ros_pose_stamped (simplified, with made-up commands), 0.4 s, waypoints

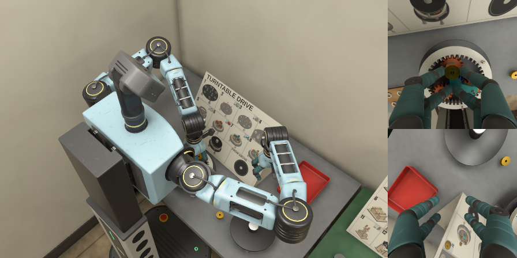R 363 -296 150, 0 0 -100, -71 70 0, 46, tips 19 -31 131, 19 31 131, -19 31 131, -19 -31 131. L 248 -40 107, 0 -1 -100, -20 -98 1, 21, tips 19 18 131, 19 -19 131, -19 -6 127, -19 6 127. Base. Camera -288 -620 1310, 42 45 -79, 70 -71 -4
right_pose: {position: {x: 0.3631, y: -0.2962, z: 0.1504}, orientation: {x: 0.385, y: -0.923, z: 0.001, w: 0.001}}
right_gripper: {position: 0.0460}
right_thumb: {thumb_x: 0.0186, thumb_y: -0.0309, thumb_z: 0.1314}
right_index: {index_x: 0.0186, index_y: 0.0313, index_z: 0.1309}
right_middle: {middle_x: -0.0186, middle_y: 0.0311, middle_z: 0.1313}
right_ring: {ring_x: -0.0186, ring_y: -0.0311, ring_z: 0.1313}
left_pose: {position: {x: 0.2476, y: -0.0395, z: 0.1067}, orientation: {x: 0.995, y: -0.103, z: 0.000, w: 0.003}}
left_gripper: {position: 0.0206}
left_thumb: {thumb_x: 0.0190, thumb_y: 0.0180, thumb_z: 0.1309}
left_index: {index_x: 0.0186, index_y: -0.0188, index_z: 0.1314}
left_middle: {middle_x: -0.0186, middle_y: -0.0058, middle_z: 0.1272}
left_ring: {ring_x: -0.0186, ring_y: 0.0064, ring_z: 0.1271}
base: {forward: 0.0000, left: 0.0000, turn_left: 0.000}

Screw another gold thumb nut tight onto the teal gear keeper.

right_pose: {position: {x: 0.3630, y: -0.2962, z: 0.1505}, orientation: {x: 0.385, y: -0.923, z: 0.001, w: 0.000}}
right_gripper: {position: 0.0459}
right_index: {index_x: 0.0186, index_y: 0.0310, index_z: 0.1309}
right_middle: {middle_x: -0.0186, middle_y: 0.0307, middle_z: 0.1310}
right_ring: {ring_x: -0.0186, ring_y: -0.0307, ring_z: 0.1310}
left_pose: {position: {x: 0.2467, y: -0.0424, z: 0.1069}, orientation: {x: 1.000, y: -0.011, z: -0.001, w: 0.002}}
left_gripper: {position: 0.0302}
left_thumb: {thumb_x: 0.0187, thumb_y: 0.0232, thumb_z: 0.1312}
left_index: {index_x: 0.0186, index_y: -0.0241, index_z: 0.1317}
left_middle: {middle_x: -0.0186, middle_y: -0.0108, middle_z: 0.1275}
left_ring: {ring_x: -0.0186, ring_y: 0.0114, ring_z: 0.1275}
base: {forward: -0.0001, left: 0.0000, turn_left: 0.000}
